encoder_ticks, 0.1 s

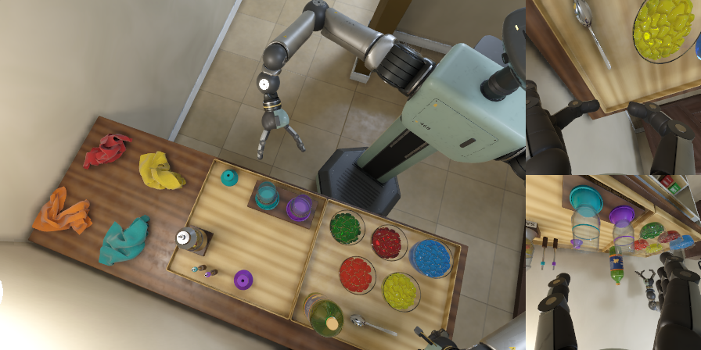R joints 134 105 -121 116 -61 28 -29, 469 -374 284, 46 65 -60, -81 58 1, 126, tips 0 -76 145, 23 74 147, 0 74 147, -23 74 147. L joints 110 34 -125 63 -77 21 110, 652 382 201, 3 7 -100, -99 12 -2, 37, tips 0 28 129, 23 -103 129, 0 -26 131, -23 -99 132. Torso joints 809. Base. Camera 770 -186 1232, -20 -18 -96, -65 76 -1
3574,3239,673,3371,1350,2365,1717,126,0,-76,145,23,74,147,0,74,147,-23,74,147,3301,2440,628,2770,1174,2282,3299,37,0,28,129,23,-103,129,0,-26,131,-23,-99,132,809,0,0,2048

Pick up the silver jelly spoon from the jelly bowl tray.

3574,3241,674,3372,1349,2366,1717,126,0,-75,145,23,74,147,0,74,147,-23,74,147,3215,2419,668,2707,1219,2251,3432,37,0,28,129,23,-103,129,0,-26,131,-23,-103,128,809,0,0,2048
